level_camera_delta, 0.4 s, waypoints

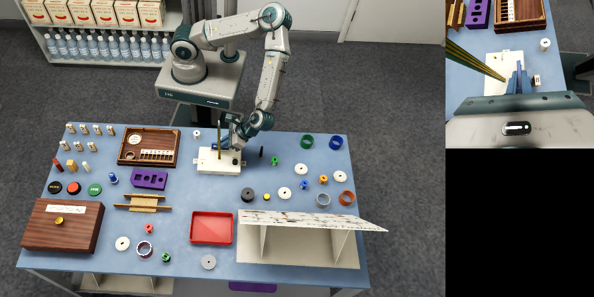R -11 1165 758, -66 75 4, 5 0 100, 7. Base. Camera 1234, 0 84 54, 100 0 0

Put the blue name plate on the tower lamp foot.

R499503500500500494493 B500500500
